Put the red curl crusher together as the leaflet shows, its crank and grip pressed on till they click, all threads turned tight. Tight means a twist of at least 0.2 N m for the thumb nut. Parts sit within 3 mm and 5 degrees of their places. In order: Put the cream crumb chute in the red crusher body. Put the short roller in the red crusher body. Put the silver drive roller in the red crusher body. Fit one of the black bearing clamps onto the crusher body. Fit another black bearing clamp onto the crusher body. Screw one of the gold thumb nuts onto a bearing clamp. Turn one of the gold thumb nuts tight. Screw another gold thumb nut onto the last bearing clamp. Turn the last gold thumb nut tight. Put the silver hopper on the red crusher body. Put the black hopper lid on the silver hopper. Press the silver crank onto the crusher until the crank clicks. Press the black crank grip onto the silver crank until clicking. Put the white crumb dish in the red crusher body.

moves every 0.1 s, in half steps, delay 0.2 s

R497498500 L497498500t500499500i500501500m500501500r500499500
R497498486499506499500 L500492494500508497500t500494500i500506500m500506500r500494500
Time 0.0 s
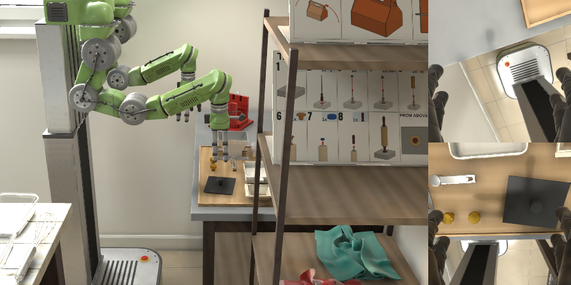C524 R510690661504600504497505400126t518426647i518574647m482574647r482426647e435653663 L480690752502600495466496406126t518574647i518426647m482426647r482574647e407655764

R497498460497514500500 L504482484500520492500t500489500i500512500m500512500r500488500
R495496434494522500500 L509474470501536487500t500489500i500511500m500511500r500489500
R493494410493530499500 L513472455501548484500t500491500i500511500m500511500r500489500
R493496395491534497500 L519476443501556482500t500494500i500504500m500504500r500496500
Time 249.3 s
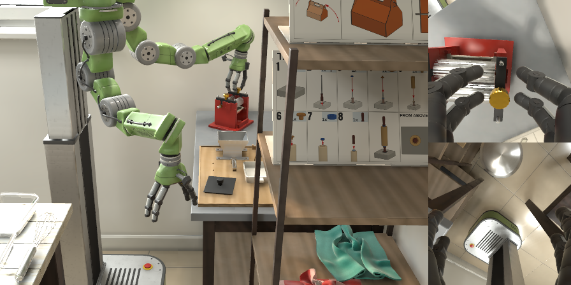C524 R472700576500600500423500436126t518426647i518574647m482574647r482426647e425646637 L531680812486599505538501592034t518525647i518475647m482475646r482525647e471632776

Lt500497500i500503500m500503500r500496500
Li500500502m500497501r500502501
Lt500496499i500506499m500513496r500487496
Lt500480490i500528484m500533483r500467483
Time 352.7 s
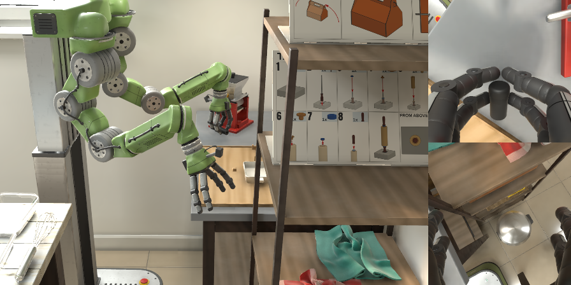C524 R505688570543587475453498412126t518426647i518574647m482574647r482426647e418668620 L512709756503600499564499577006t518511645i518490644m482483647r482516646e441668731

L482500513497438500500t500494498i500509496m500515494
L480500512497438500500t500497499
L482500510497438500500t500501500i500499500m500511496r500490496
L482500510497436500500t500505502i500493503m500504499r500496499
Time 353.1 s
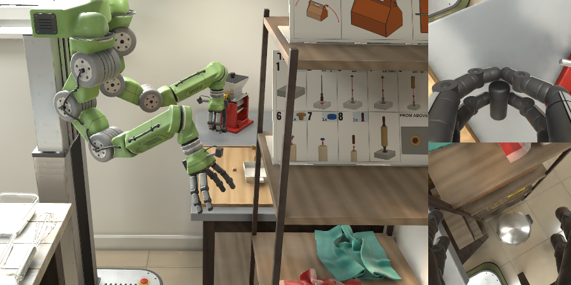C524 R505688570543587475453498412126t518426647i518574647m482574647r482426647e418668620 L509709758503600499524501597000t518507643i518494642m482483646r482516646e438666731

L483500512499436501500
L483500512499436501500t501500500i500501500m500509497r500490497
Re500498500 L483500512497438500500t500494497i500509496m500515494r500485494e489500500
L483500512497436500500r500485494
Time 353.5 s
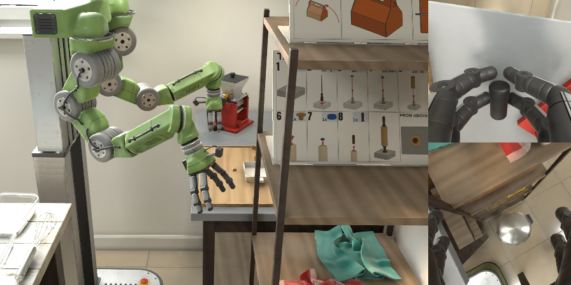C524 R505688570543587475453498412126t518426647i518574647m482574647r482426647e418668620 L506710760503600499479502598006t518511645i518489645m482483647r482516647e435664731

L482500510497436500500t500497499i500505498
L482500510497438500500t500501500i500499500m500511496r500490496
L483500512496442501500t500505503i500493503m500504499r500496499
L486500509496448501500t500504502
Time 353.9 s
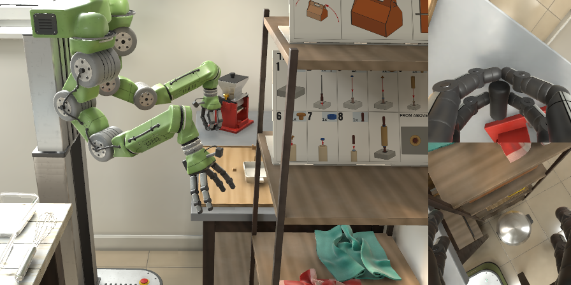C524 R505688570543587475453498412126t518426647i518574647m482574647r482426647e418668620 L503710763504600498438504578000t518508643i518494642m482483646r482516646e433664731

L489500506499458501500t500499500i500500501m500510497r500490497
L492498506500472500500t500494497i500508496m500515494r500485494
L493498504500484500500r500485494
hold
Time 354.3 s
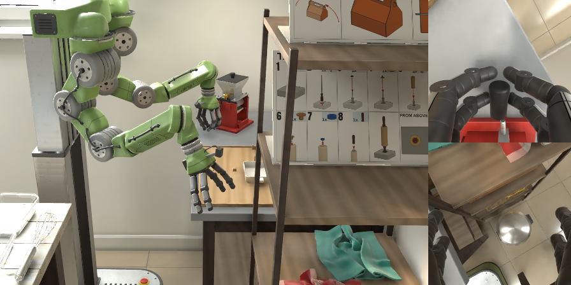C524 R505688570543587475453498412126t518426647i518574647m482574647r482426647e418668620 L501710764504600498417505556000t518509644i518492644m482483646r482516646e431662731

L497500500500498500500t500501500i500499500m500510496r500489496
Lt500505502i500493503m500504499r500496499
hold
L499498499t500499500i500501500m500510496r500490496
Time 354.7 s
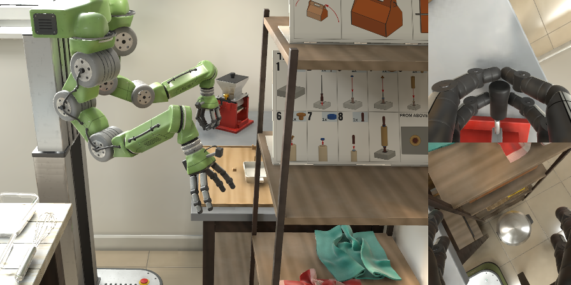C524 R505688570543587475453498412126t518426647i518574647m482574647r482426647e418668620 L500710765504600498415505553001t518509644i518492643m482483646r482516646e431662731

Lt500494498i500509496m500515494r500485494
hold
Li500505498
Lt500501500i500499500m500510496r500489496
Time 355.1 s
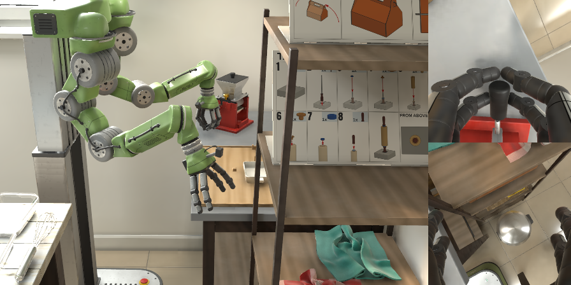C524 R505688570543587475453498412126t518426647i518574647m482574647r482426647e418668620 L500710764504600498416505553000t518508644i518495642m482483646r482516646e431662730

L500500503t500505502i500493503m500504499r500496499
L503502506503498497500
L506504508504498496500t500501500i500499500m500509497r500491497
L506504508506500497500t500494497i500508496m500515494r500485494
L504502507506500497500i500509496
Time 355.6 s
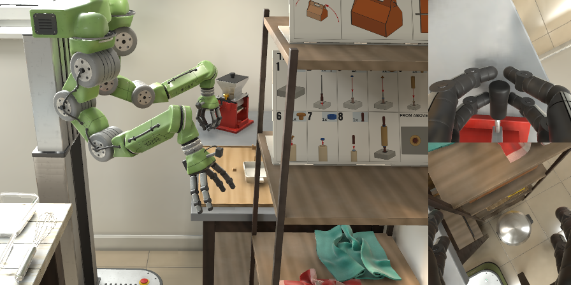C524 R505688570543587475453498412126t518426647i518574647m482574647r482426647e418668620 L501711765505600499415505553006t518512645i518489645m482483646r482516647e431663731

Li500506498
Lt500500501i500500501m500512496r500489495
Lt500505502i500493503m500504499r500496499
hold
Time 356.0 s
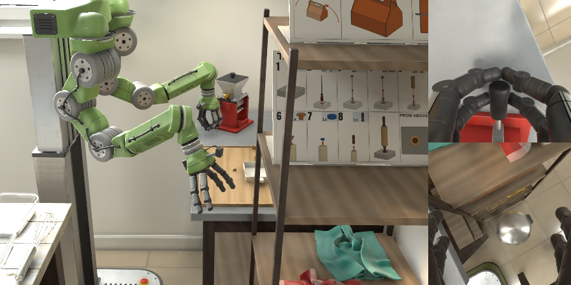C524 R505688570543587475453498412126t518426647i518574647m482574647r482426647e418668620 L502711766506600501415505553000t518508644i518494643m482483646r482516646e431664730

Lt500500499i500500499m500510497r500490497
Lt500494498i500508497m500515495r500485494
Lt500494498i500508497r500485494
hold
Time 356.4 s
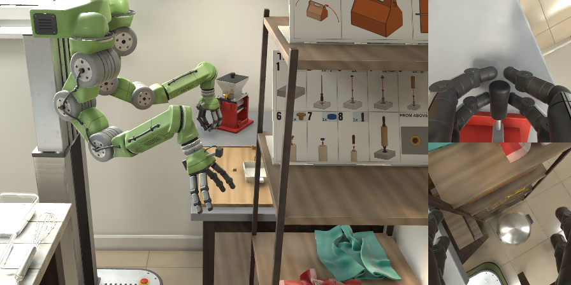C524 R505688570543587475453498412126t518426647i518574647m482574647r482426647e418668620 L502711766506600501415505553000t518509644i518493643m482484646r482516647e431664730

L500498500t500501500i500501500m500511496r500488496
L500498503t500505502i500493503m500504499r500496499
L501500504
L503500506501500499500t500501500i500499500m500508497r500491497
L504498507t500495498i500507496m500514494r500485494
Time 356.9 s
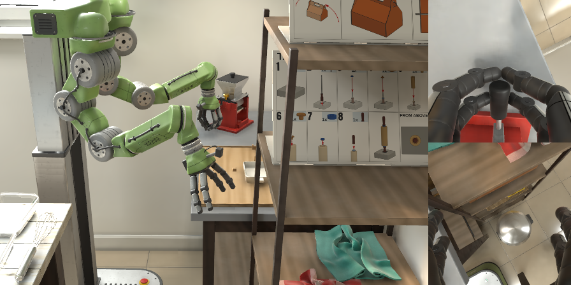C524 R505688570543587475453498412126t518426647i518574647m482574647r482426647e418668620 L502711767506600501415505553003t518511645i518491644m482483647r482517647e431664731

L504498510t500494498i500509496m500515494
L504498513i500506498r500485494
L506498514t500499500i500501500m500512496r500487495
L507498513t500505502i500493503m500504499r500495499
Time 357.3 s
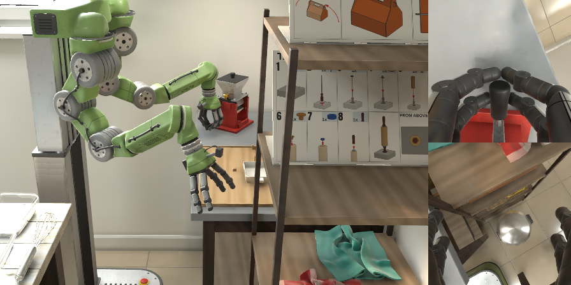C524 R505688570543587475453498412126t518426647i518574647m482574647r482426647e418668620 L504711768507600502415505553000t518508644i518495642m482484646r482516646e433664732

L504500510
Lt500501500i500498500m500508497r500491497
L499498501t500495498i500507497m500514495r500485494
Lt500494497i500509496m500515494
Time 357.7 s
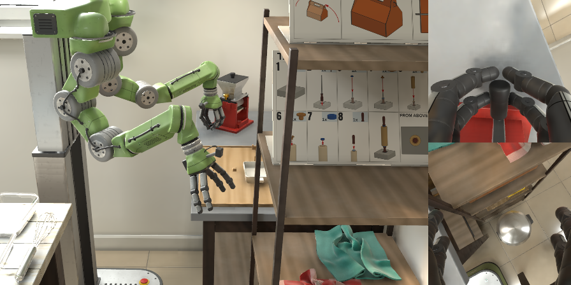C524 R505688570543587475453498412126t518426647i518574647m482574647r482426647e418668620 L505711771507600502415505553006t518512645i518489645m482483646r482517647e435663733

Li500506498r500485494
L500498503t500503501i500496502m500507498r500492497
L503498508t500505502i500493503m500504499r500496499
L506498514t500503501i500495502m500505498r500494498
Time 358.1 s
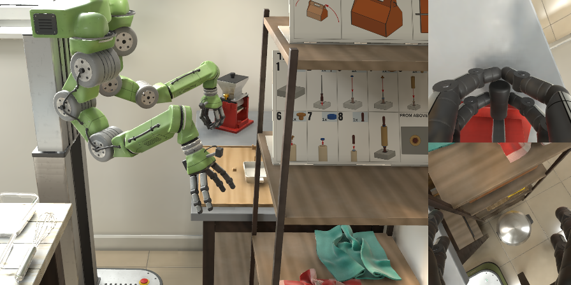C524 R505688570543587475453498412126t518426647i518574647m482574647r482426647e418668620 L505711771507600502415505553000t518508643i518495643m482484646r482516646e435663733

L507500515t500498499i500503499m500511496r500488496
L509500514t500494498i500508496m500515494r500485494
L507498513r500485494
L509498514t500497499
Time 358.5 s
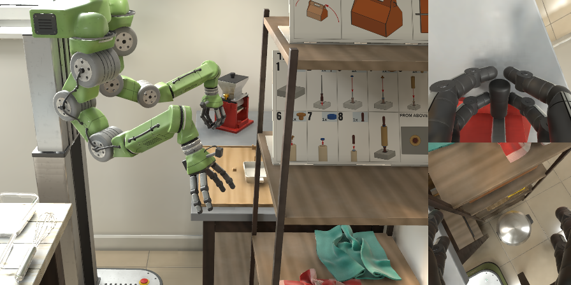C524 R505688570543587475453498412126t518426647i518574647m482574647r482426647e418668620 L506711773507600502415505553002t518510644i518492644m482483646r482516647e437663735

L507498515t500501500i500499500m500510496r500489496
L509498517t500498499i500503499m500514495r500485494
hold
hold
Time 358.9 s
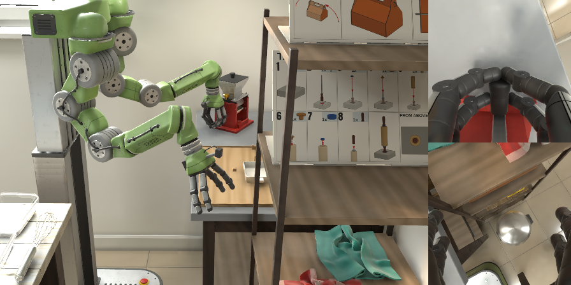C524 R504688569543587475453498412126t518426647i518574647m482574647r482426647e418668620 L507711774506600502415505553000t519508644i518494642m482484646r482516646e438663736

hold
L503498508
L499498501
L497498497
L494498492
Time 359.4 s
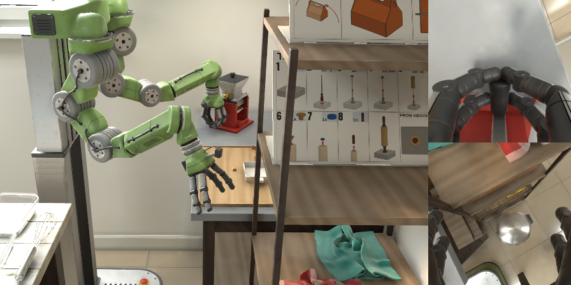C524 R504688569543587475453498412126t518426647i518574647m482574647r482426647e418668620 L507711774507600502415505553000t519508643i518494642m482484646r482516646e438663735

L490498487
L488498486
L491498489
L493500490500500500500
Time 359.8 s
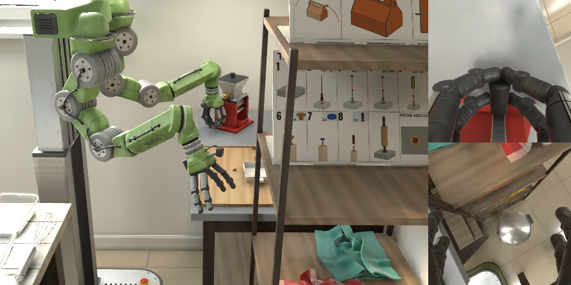C524 R505688570543587475453498412126t518426647i518574647m482574647r482426647e418668620 L506711773507600502415505553000t519508643i518494642m482484646r482516646e436663734

hold
L494500492
hold
hold
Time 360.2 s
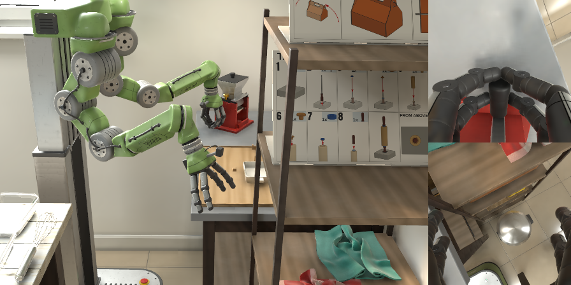C524 R505688570543587475453498412126t518426647i518574647m482574647r482426647e418668620 L506711773508600502415505552000t519508643i518494643m482484646r482516646e435663734

hold
Lt500505502i500493503m500504499r500496499
hold
Lt500502501i500497501m500507498r500493498
Lt500496498i500505497m500513495r500487495
Lt500494497i500509496m500515494r500485494
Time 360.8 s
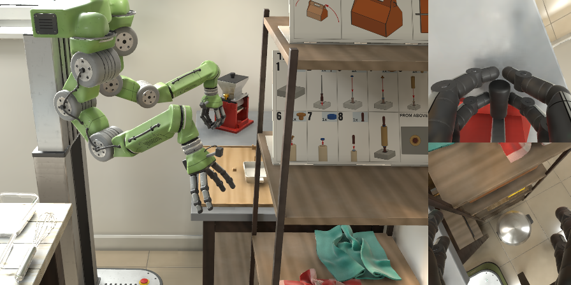C524 R505688570543587475453498412126t518426647i518574647m482574647r482426647e418668620 L506711772507600502415505553006t519512645i518489645m482483646r482517647e435663733

Lr500485494
Lt500498499
Lt500504502i500495502m500506498r500494498
Lt500505503i500493503m500504499r500496499
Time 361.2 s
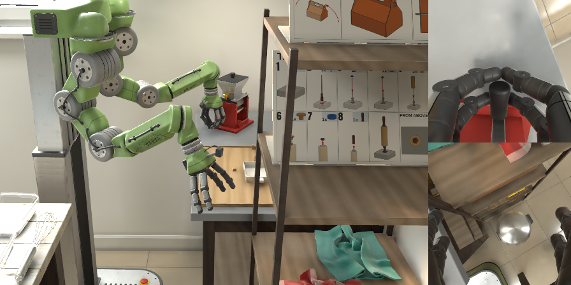C524 R505688570543587475453498412126t518426647i518574647m482574647r482426647e418668620 L506711772507600502415505553000t519508643i518495642m482484646r482516646e435663733

Lt500503501i500495502m500505498r500494498
Lt500497499i500503499m500511496r500488496
Lt500494497i500509496m500515494r500485494
Lr500485494
Li500504498
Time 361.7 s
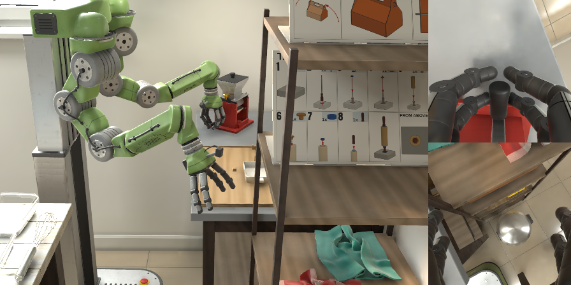C524 R505688570543587475453498412126t518426647i518574647m482574647r482426647e418668620 L506711772507600502415505553002t519510644i518492644m482483646r482516647e435663733

L499498501t500502501i500497501m500508497r500492497
L497498503t500505502i500493503m500504499r500496499
L496498504t500504502m500505499
Lt500498499i500502499m500511496r500489496
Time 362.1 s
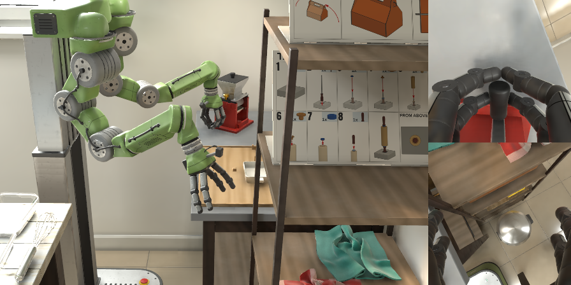C524 R505688570543587475453498412126t518426647i518574647m482574647r482426647e418668620 L506711772507600502415505553002t519510644i518492643m482483646r482516646e435663734

L497500503t500494497i500509496m500516494r500485494
Lt500495498i500508497m500514495r500486495
Lt500504501i500497501m500507497r500494497
Lt500514503i500485504m500496500r500505500
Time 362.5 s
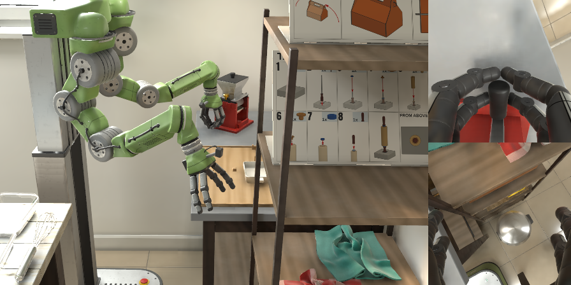C524 R505688570543587475453498412126t518426647i518574647m482574647r482426647e418668620 L505711773507600502415505553000t519508643i518495642m482483646r482515646e435663734

Lt500518503i500479504m500490500r500511500
Lm500490501r500511501
hold
Lm500497500r500503500
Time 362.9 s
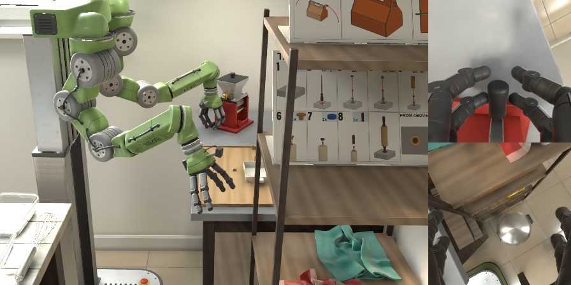C524 R505688570543587475453498412126t518426647i518574647m482574647r482426647e418668620 L505711773507600502415505553032t519525647i518477647m482475647r482524646e435663734

hold
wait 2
L493498502
L489498506
L486498506
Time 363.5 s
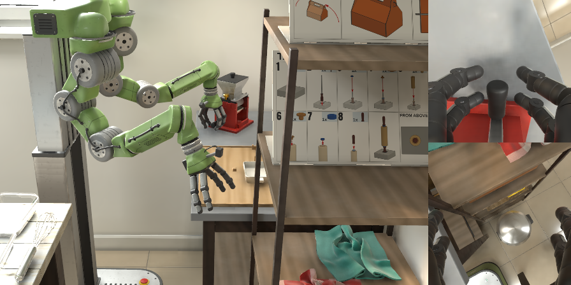C524 R505688570543587475453498412126t518426647i518574647m482574647r482426647e418668620 L505711773507600502415505553037t519527647i518473647m482473647r482527646e435663734

L486498506
hold
L496500501
hold
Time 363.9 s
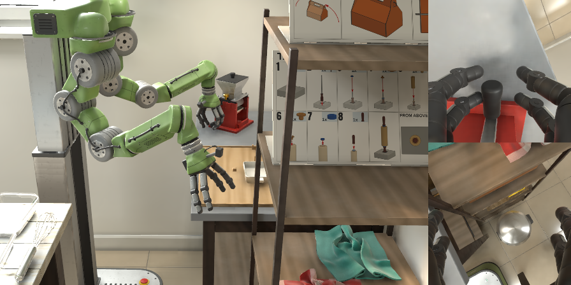C524 R505688570543587475453498412126t518426647i518574647m482574647r482426647e418668620 L503711774507600502415505553037t519527647i518473647m482472647r482527646e434663733

Lm500501500
L499494499
L498476493
L501456482t500503500i500497500m500498500r500502500
